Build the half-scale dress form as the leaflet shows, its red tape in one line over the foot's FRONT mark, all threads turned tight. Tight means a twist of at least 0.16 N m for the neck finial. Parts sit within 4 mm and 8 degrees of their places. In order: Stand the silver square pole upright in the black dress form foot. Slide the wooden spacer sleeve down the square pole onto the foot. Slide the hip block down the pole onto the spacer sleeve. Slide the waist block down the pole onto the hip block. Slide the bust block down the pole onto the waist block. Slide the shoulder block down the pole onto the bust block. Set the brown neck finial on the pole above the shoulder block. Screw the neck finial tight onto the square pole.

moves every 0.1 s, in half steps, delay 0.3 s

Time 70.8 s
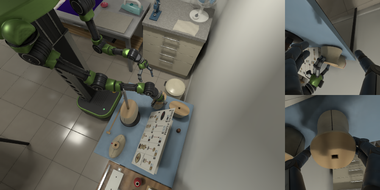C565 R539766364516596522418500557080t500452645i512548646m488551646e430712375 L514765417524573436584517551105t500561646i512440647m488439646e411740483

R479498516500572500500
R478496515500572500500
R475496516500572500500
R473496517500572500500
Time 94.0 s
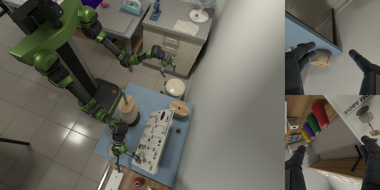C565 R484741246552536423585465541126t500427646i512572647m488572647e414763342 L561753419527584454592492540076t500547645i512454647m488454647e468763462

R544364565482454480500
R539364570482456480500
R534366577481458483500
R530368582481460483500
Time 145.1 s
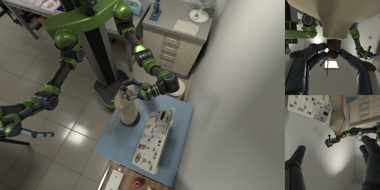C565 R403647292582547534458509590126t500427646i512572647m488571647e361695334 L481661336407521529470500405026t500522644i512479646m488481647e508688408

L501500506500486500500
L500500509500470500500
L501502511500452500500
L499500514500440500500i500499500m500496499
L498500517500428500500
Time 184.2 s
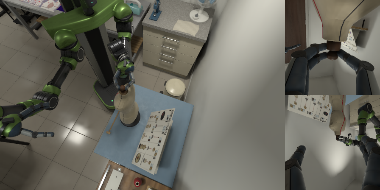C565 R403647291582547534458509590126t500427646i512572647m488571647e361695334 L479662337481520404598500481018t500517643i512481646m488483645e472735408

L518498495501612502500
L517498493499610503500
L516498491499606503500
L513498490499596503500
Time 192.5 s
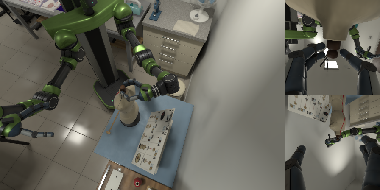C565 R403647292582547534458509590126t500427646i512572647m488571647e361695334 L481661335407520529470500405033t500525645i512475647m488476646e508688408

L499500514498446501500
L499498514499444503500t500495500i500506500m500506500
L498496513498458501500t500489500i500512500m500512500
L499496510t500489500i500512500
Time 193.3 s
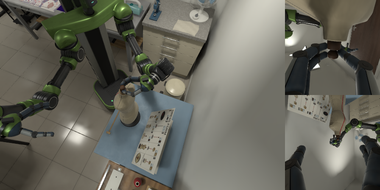C565 R403647292582547534458509590126t500427646i512572647m488571647e361695334 L481662336403521488512499401021t500520646i512481648m488483647e509716411

L503498496500546500500t500484494i500515495m500512496
L502498495500552500500t500483493i500517494m500514495
L500498496500552500500t500481492i500519493m500516494
L499498498498542501500t500480492i500521492m500518493
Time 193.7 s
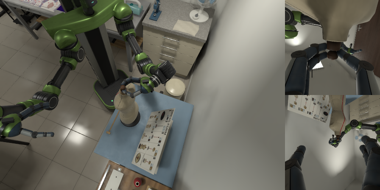C565 R403647292582547534458509590126t500427646i512572647m488571647e361695334 L481662336402521499501500400019t500518644i512481646m488483646e510713410

L499498503498526501500t500481492
Lm500519492
Li500522491
L499498507
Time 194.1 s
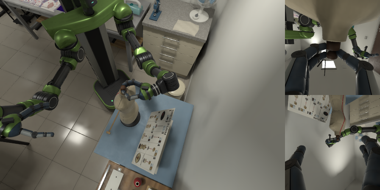C565 R403647291582547534458509590126t500427646i512572647m488571647e361695334 L481662335406521526473500404018t500516643i512480647m488482646e508694407

hold
Lt500484494i500520492m500517493
Lt500493497i500509497m500508497
Lt500501500i500499500m500499500
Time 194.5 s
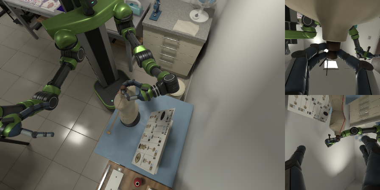C565 R403647292582547534458509590126t500427646i512572647m488571647e361695334 L481662335406521529471500404018t500516643i512480647m488482646e508689407

Lt500502500i500498500m500498500
Lt500502500i500497500m500497500
Lt500503500i500497500m500497500
Lm500497500
Lt500502500
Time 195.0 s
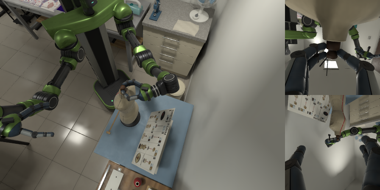C565 R403647292582547534458509590126t500427646i512572647m488571647e361695334 L481662335406521529471500404023t500519643i512478647m488480647e508689407

hold
hold
L501498506500486500500
L500498509500472500500t500501501m500499500
L502498512500458500500t500502501
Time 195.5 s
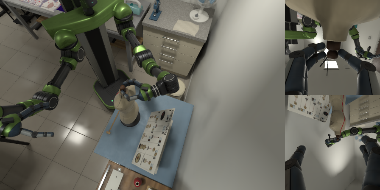C565 R403647292582547534458509590126t500427646i512572647m488571647e361695334 L481662335407521529470500405028t500521643i512475647m488477647e508689407

L499498514500448500500t500503502m500499500
L499498514500442500500t500500501i500505499m500504500
L498498513498452501500t500491501i500512499m500512500
L499496510t500496499i500505498m500504499
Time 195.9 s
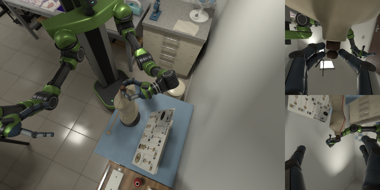C565 R403647291582547534458509590126t500427646i512572647m488571647e361695334 L481662335404521517483500402030t500522644i512475647m488476647e509700408

Lt500499500i500501500m500502500
L500498504500500500500t500494498i500505498m500505498
L501498502500512500500t500484494i500513496m500513496
L500498500500526500500t500476490i500519493m500519493
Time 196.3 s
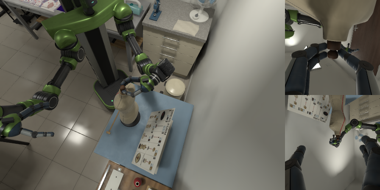C565 R403647292582547534458509590126t500427646i512572647m488571647e361695334 L481662336403521489511500401022t500520646i512481647m488482647e509716410

L501498497500542500500t500476489i500520492m500519492
L500498496500552500500t500478490m500519492
L500496496498554501500m500520492
L499496498498548501500i500521492
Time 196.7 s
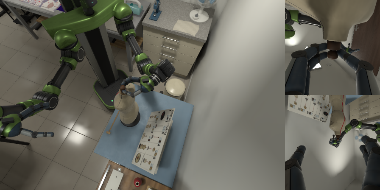C565 R403647292582547534458509590126t500427646i512572647m488571647e361695334 L481662336402521494506500400019t500518645i512481646m488483646e510714410

L499496503498532501500t500481492m500521491
hold
L499496507497506499500
hold
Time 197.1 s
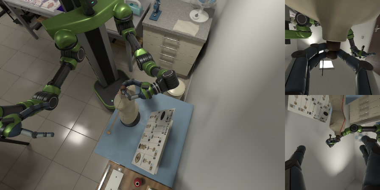C565 R403647291582547534458509590126t500427646i512572647m488571647e361695334 L481662335405521523477501403018t500516643i512480647m488482647e508695408

hold
Lt500482493i500523490m500522490
Lt500490496i500513495m500513495
Lt500499500i500501500m500501500
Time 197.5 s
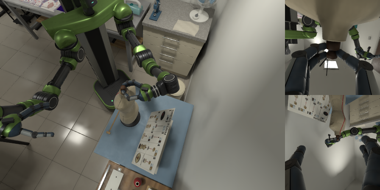C565 R403647292582547534458509590126t500427646i512572647m488571647e361695334 L481662335407521529470501405018t500516643i512480647m488482647e507688408

Lt500501500i500499500m500499500
Lt500502500i500497500m500497500
Lt500503500i500497500m500497500
Lt500503500i500497500m500497500
Lt500503500
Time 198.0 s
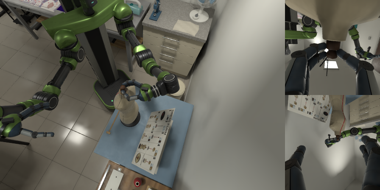C565 R403647292582547534458509590126t500427646i512572647m488571647e361695334 L481662335407521529470500405022t500518644i512478648m488480648e507688408

hold
hold
Li500499499m500499499
Lt500501501i500500499m500498499
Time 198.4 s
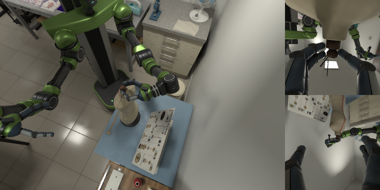C565 R403647292582547534458509590126t500427646i512572647m488571647e361695334 L481661335407521530470500405029t500522644i512475648m488477648e507687408

Lt500502501
Lt500503502
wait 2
L500500509500486500500
L501500511500472500500
L501502513500460500500
L501500513499452503500
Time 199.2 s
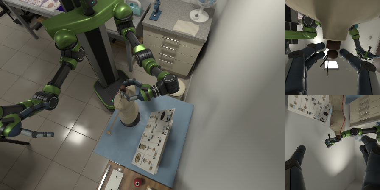C565 R403647292582547534458509590126t500427646i512572647m488571647e361695334 L481661335407521529470500405033t500525646i512475647m488475647e507687408

L499498514499444503500t500499500i500501500m500501500
L499498514499450503500t500491500i500509500m500510500
L498496513498466501500t500488500i500512500m500513500
Lt500498500i500501500m500502500
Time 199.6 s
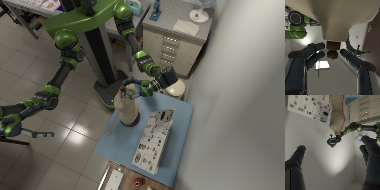C565 R403647292582547534458509590126t500427646i512572647m488571647e361695334 L481662336403521507493500400033t500525646i512475647m488475647e509704408

L499498503500498500500t500494497i500505498m500503498
L499498503500510500500t500486493i500510495m500508495
L500498500500522500500t500480490i500516494m500514494
L501498497500538500500
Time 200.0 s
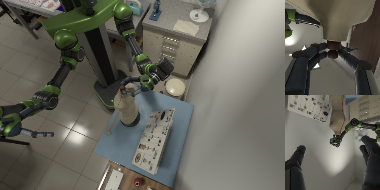C565 R403647292582547534458509590126t500427646i512572647m488571647e361695334 L481662337403521488512500401023t500520646i512480647m488481647e510717411

L502498495500550500500t500481491i500518493m500515494
L500498496500554500500m500516494
L501498497498550501500m500517493
L499496503498536501500t500484493
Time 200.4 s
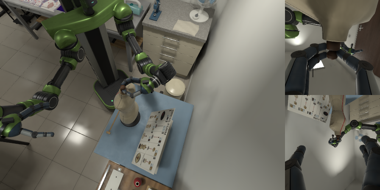C565 R403647292582547534458509590126t500427646i512572647m488571647e361695334 L481662336402521502498500400018t500516643i512480646m488482646e510712410

hold
hold
hold
hold
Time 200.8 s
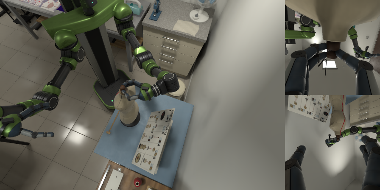C565 R403647291582547534458509590126t500427646i512572647m488571647e361695334 L481662335406520528472501404017t500515642i512480646m488482646e508692407

hold
Lt500485494i500519492
hold
L498494508
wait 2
Lt500489497i500514495m500512496
Lt500497499i500504499m500503499
Lt500501500i500499500m500499500
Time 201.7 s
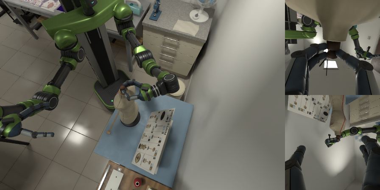C565 R403647291582547534458509590126t500427646i512572647m488571647e360695334 L481662335406520528471501404017t500515643i512480646m488482646e508690407

Lt500502499i500497500m500497500
Lt500503500i500496500m500496500
Lt500502500
hold
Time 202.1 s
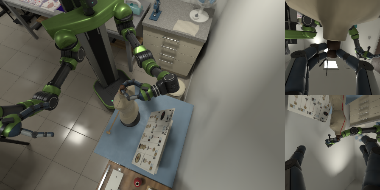C565 R403647292582547534458509590126t500427646i512572647m488571647e360695334 L481661335406520529471500404020t500517643i512479647m488481646e508690407

hold
hold
hold
hold
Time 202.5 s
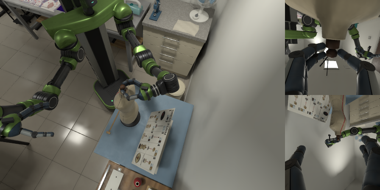C565 R403647292582547534458509590126t500427646i512572647m488571647e361695334 L481661336406521529471500404026t500520643i512476647m488478646e508689407

hold
L500500504
L500502504
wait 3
L500498504500498500500
L501498506499486498500
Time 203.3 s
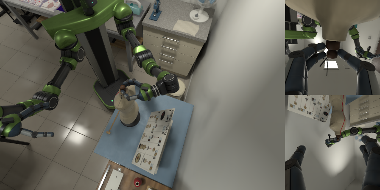C565 R403647292582547534458509590126t500427646i512572647m488571647e361695334 L481662335406521529471500404026t500520643i512476647m488478646e508689407

L500500509499470498500
L500500512499458498500
L499498514500446500500t500502501m500498500
L499496514499442503500t500505502i500504500m500503500
L499498514499454503500i500512500m500510500
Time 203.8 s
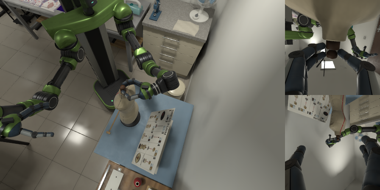C565 R403647292582547534458509590126t500427646i512572647m488571647e361695334 L481662335404522519480500402026t500520643i512476647m488478646e508695408

Lt500497500i500504499m500504499
Lt500486496i500509497m500509497
L501498502500502500500t500478491i500512494m500512494
L500498500500514500500t500482493i500514494m500512495
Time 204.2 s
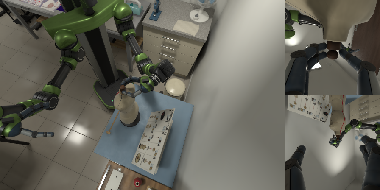C565 R403647292582547534458509590126t500427646i512572647m488571647e361695334 L481662336403521490510500400025t500524645i512481647m488482646e510715410

L502498499500528500500t500482493i500516494m500515495
L501498497500544500500t500481493i500518493m500517494
L502498495499552498500t500481492
L500498496497552499500i500519493m500518493
